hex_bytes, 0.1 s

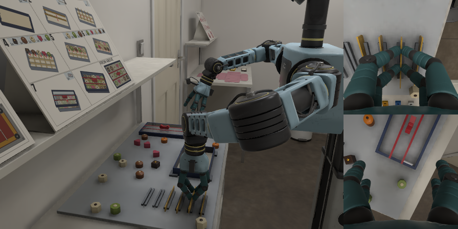R 99 420 1326, -41 91 -8, -20 0 98, 112, tips 19 -66 131, 19 66 131, -19 66 131, -19 -66 131. L 68 506 776, 0 100 0, 97 0 -23, 0, tips 19 7 130, 19 -6 130, -19 -6 131, -19 7 131. Base. Camera 1364, 0 32 95, 100 -1 0

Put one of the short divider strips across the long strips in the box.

7FE7FD7FC80080080000080080080080080080080080080080080080084D7F577F7FF80676BFFF800800800800800800800800800800800800800800800
